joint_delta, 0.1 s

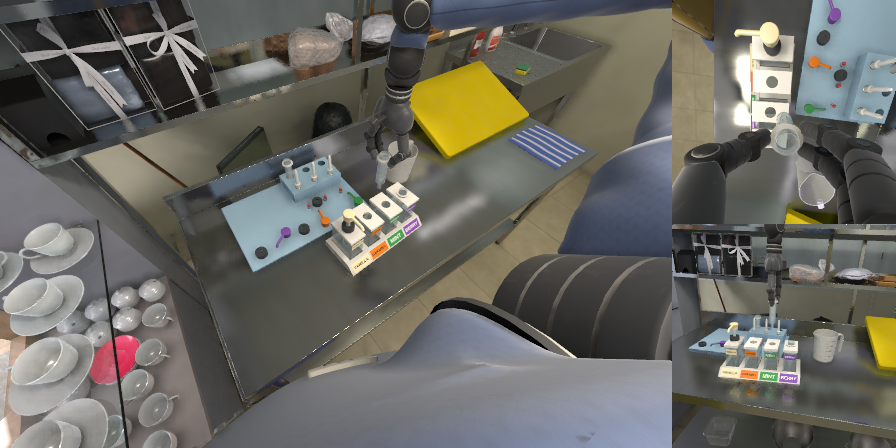R joints 124 62 -124 122 -78 10 133, 620 -410 319, 2 0 -100, 97 24 2, 33, tips 0 -27 176, 15 29 178, -15 28 178. Torso joints 850. Head -24 53. Camera 123 -39 806, 55 -23 -80, -40 -92 0

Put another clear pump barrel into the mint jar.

R499527490524494486497485t500508497i500493498m500493498 T501 E500500
